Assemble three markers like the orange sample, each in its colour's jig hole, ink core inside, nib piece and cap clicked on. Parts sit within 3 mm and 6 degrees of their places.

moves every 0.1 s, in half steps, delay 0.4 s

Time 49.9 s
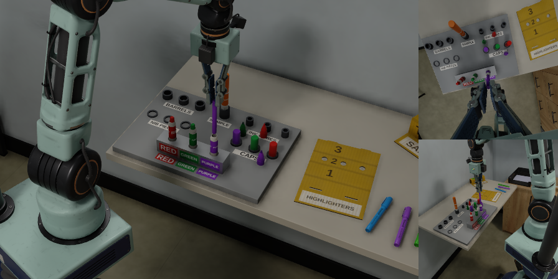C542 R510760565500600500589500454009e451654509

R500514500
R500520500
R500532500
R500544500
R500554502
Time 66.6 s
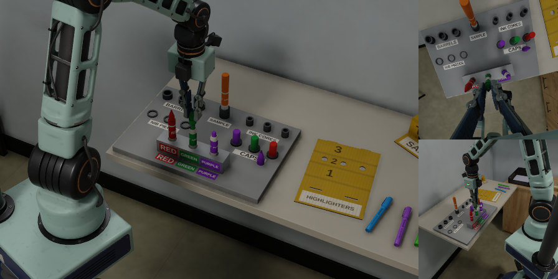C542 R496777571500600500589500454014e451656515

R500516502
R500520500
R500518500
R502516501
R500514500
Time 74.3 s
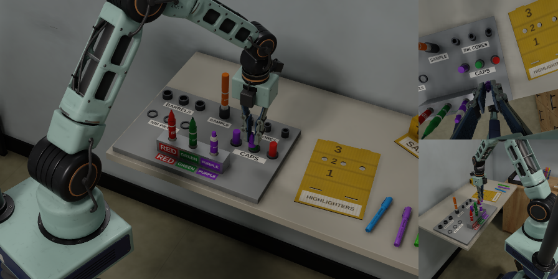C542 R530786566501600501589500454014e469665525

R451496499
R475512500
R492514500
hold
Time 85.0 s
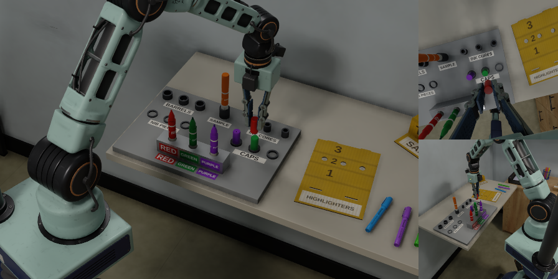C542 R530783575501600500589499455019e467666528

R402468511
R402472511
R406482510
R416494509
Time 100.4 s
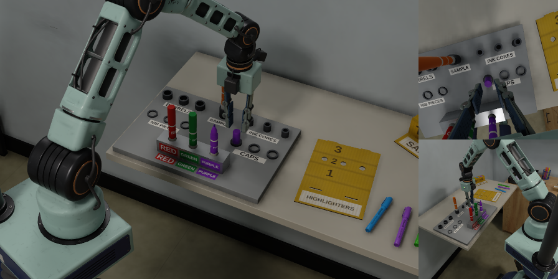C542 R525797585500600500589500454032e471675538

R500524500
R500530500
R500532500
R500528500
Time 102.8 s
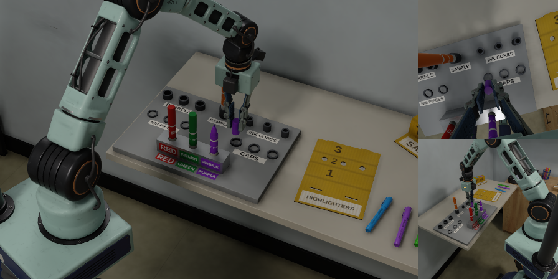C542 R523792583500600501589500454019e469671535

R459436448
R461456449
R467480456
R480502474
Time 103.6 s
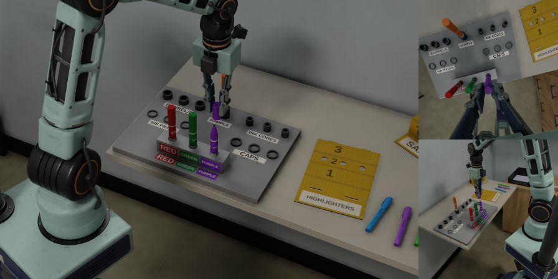C542 R510768565500600501589500454019e453656512

hold
R502506500
R502512500
R500522502
R498530500
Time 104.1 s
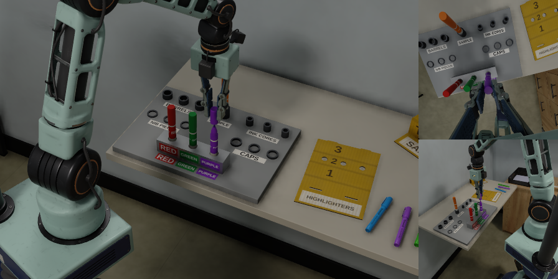C542 R510770565500600500589500454019e454656513

R500534500
R500530500
R500524500
R500518500
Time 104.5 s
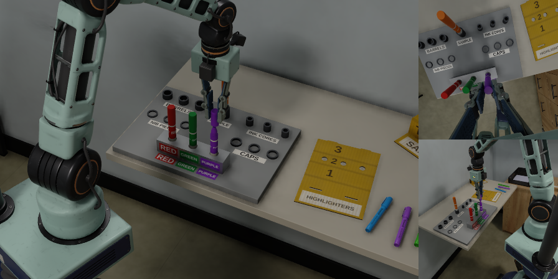C542 R510773565500600500589500454019e455657515

R500514500
R500514500
R500518500
R498524499e501506514
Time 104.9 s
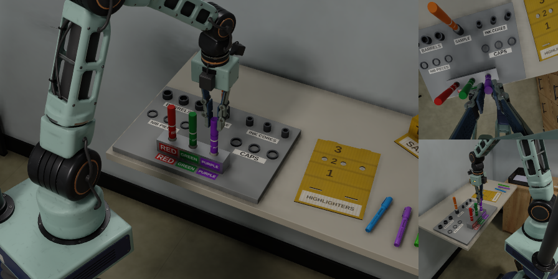C542 R510779565500600500589500454019e457658517

R498524499
R498522499
R500510498
R500498498
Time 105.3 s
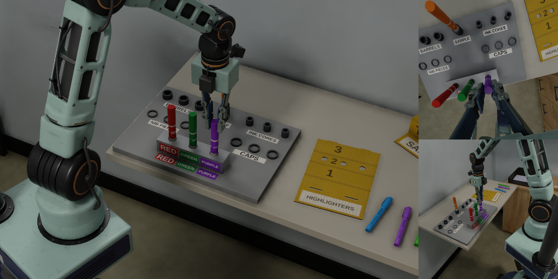C542 R510780565500600501589500454019e457658518

R500490498
R500486498
R498488499
hold
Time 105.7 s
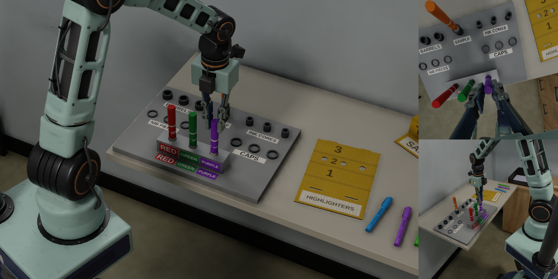C542 R510780565500600501589500454019e456658518

hold
hold
R500506500
R500512500
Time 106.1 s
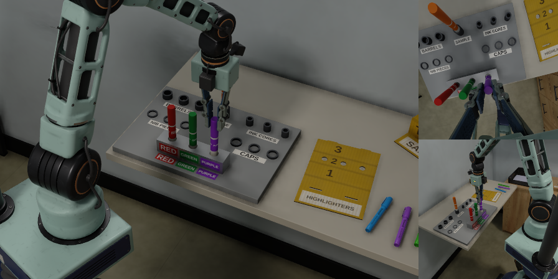C542 R510778565500600501589500454019e456657517

R500510500
R500504498500500500513
hold
hold
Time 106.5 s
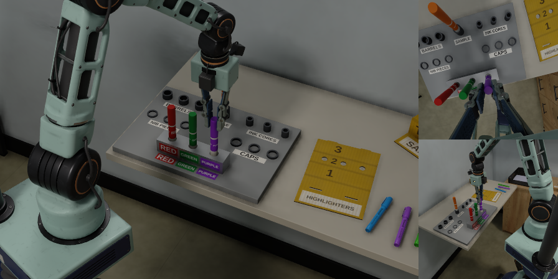C542 R510779565500600500589500454019e456658517

R500500502
hold
R500492500
R500478500
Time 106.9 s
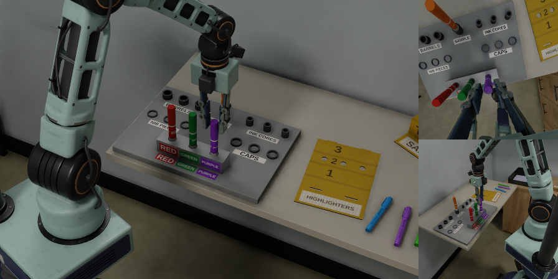C542 R510780565500600500589500454032e456658517

R500458500
R500444498
R492432485
R485430473
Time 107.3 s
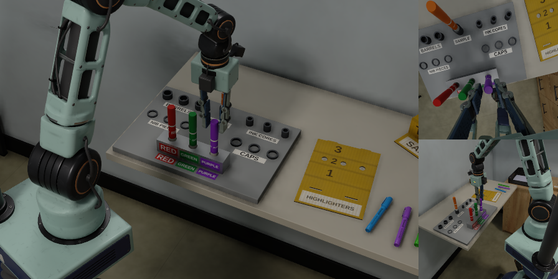C542 R510778565500600500589500454032e455657516

R481442461
R478460460
R483480469
R489494480
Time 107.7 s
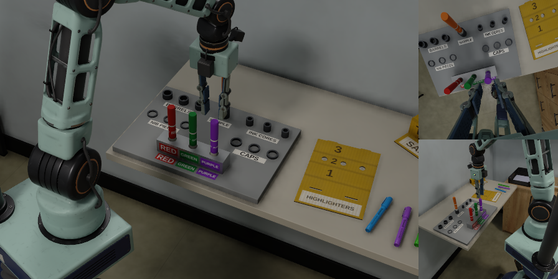C542 R508764562500600501589500454032e450654508

hold
hold
hold
hold
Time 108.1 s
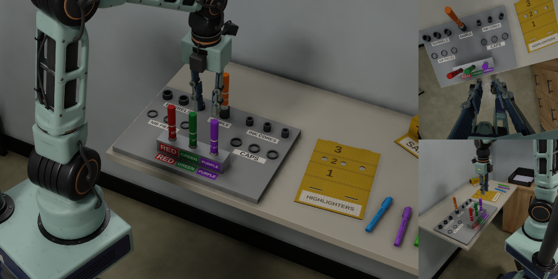C542 R505758555500600501589500454032e446652500

hold
hold
hold
hold
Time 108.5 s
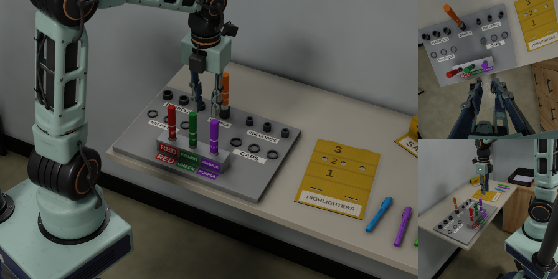C542 R505758555500600500589500454032e446652500

hold
hold
hold
hold
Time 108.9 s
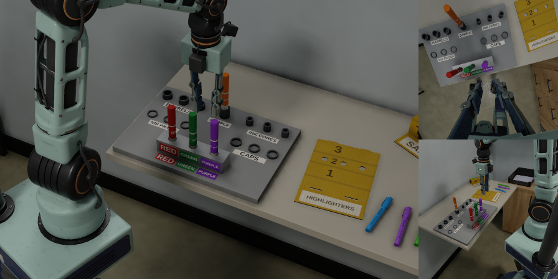C542 R505758555500600500589500454032e446652500

hold
hold
hold
hold
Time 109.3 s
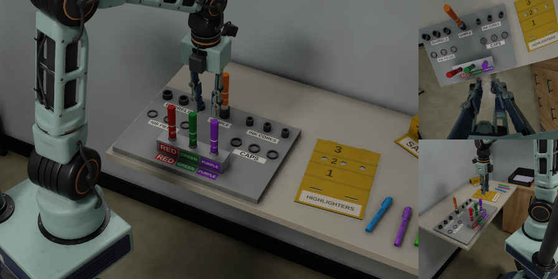C542 R505758555500600500589500454032e446652500

done
